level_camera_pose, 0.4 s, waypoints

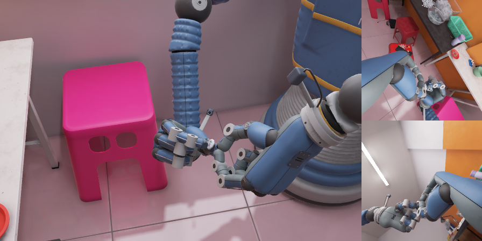R 53 704 520, 52 -52 -68, -79 -59 -15, 0, tips 31 63 176, 33 87 179, 11 72 101, -19 69 90. L 78 687 501, -59 53 60, 27 -58 77, 0, tips 29 -63 176, 34 -84 179, 11 -72 101, -19 -70 90. Camera 1573, -1 76 65, 100 1 0
R513676380552448432421441485000t500500500i500500500m500500500r500500500 L519672375441553560527442577000t500500500i500500500m500500500r500500500

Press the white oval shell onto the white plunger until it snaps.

R498675389546463419419444480000t502506497i501494497 L525667370441553560527442577041t497535521i492461519m500502512r500505516
